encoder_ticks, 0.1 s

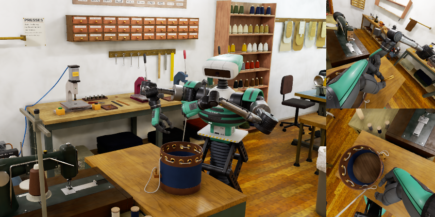R joints 108 46 -93 89 114 -80 73, 489 -97 1124, -50 58 -65, 72 -14 -68, 8, tips 15 30 125, 15 63 126, 7 43 74, -10 40 66, -21 39 60. L joints 85 34 -58 86 122 -75 29, 444 -21 1227, -66 -51 -55, -68 72 13, 0, tips 15 -37 125, 16 -56 126, 7 -45 63, -10 -43 56, -22 -41 51. Torso joints 298. Base. Camera 2010 835 1708, -81 -52 -25, -54 84 2
3279,2570,986,3066,3348,1137,2877,8,15,30,125,15,63,126,7,43,74,-10,40,66,-21,39,60,3016,2432,1392,3032,3439,1197,2383,0,15,-37,125,16,-56,126,7,-45,63,-10,-43,56,-22,-41,51,298,0,0,2048

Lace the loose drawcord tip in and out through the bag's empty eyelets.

3278,2571,995,3047,3333,1146,2749,8,15,30,125,15,63,126,7,43,74,-10,40,65,-21,39,60,2972,2430,1454,3027,3535,1231,2409,0,16,-49,120,18,-43,122,7,-45,63,-10,-42,56,-21,-41,52,299,0,0,2048
